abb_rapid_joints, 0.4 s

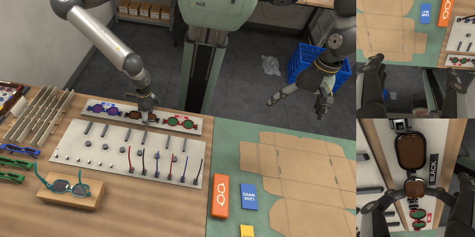R joints 79 49 -113 117 -58 -16 -28, 387 -198 18, -2 13 -99, -100 0 2, 32, tips 0 -26 129, 23 90 138, 0 24 131, -23 91 138. L joints 137 46 -131 113 -75 27 -121, 486 290 327, 0 0 -100, 0 -100 0, 126, tips 0 76 145, 23 -74 147, 0 -74 147, -23 -74 147. Torso joints 781. Base. Camera 991 -34 815, -61 -4 -79, -16 98 8
T_ROB_R: MoveAbsJ [78.5,49.3,-112.6,116.6,-58.3,-16.0,-27.5], vmax, fine, tool0;
T_ROB_R: g_MoveTo 32.4;
T_ROB_R: Set_thumb [0.0,-26.2,128.5];
T_ROB_R: Set_index [23.0,90.3,138.0];
T_ROB_R: Set_middle [0.0,23.9,130.5];
T_ROB_R: Set_ring [-23.0,90.8,138.3];
T_ROB_L: MoveAbsJ [137.4,46.3,-131.0,112.9,-74.6,26.8,-121.3], vmax, fine, tool0;
T_ROB_L: g_MoveTo 126.1;
T_ROB_L: Set_thumb [0.0,75.7,144.9];
T_ROB_L: Set_index [23.0,-74.0,146.6];
T_ROB_L: Set_middle [0.0,-74.0,146.6];
T_ROB_L: Set_ring [-23.0,-74.0,146.6];
Set_torso [781.0];
Set_base [0.0,0.0,0.0];

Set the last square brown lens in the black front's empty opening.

T_ROB_R: MoveAbsJ [78.5,49.2,-112.6,116.5,-58.3,-16.1,-27.6], vmax, fine, tool0;
T_ROB_R: g_MoveTo 39.9;
T_ROB_R: Set_thumb [0.0,-30.6,128.6];
T_ROB_R: Set_index [23.0,95.3,134.0];
T_ROB_R: Set_middle [0.0,29.3,130.3];
T_ROB_R: Set_ring [-23.0,95.8,134.3];
Set_base [0.0,0.1,0.0];
